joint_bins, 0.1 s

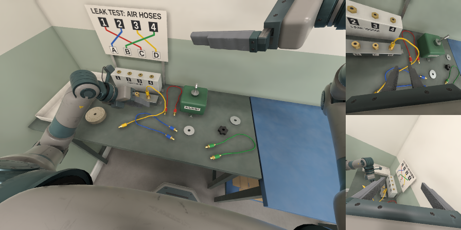R joints 76 26 -26 143 -110 87 18, 472 -4 1295, 51 81 -29, 83 -38 41, 128. L joints 17 41 -7 143 -120 98 57, 486 231 917, 45 -40 -80, 0 -89 45, 34. Torso joints 683. Camera 126 15 1397, 56 12 -82, 20 -98 0

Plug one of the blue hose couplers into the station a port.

128 128 128 128 128 128 128 255 134 133 121 125 137 127 153 67 128
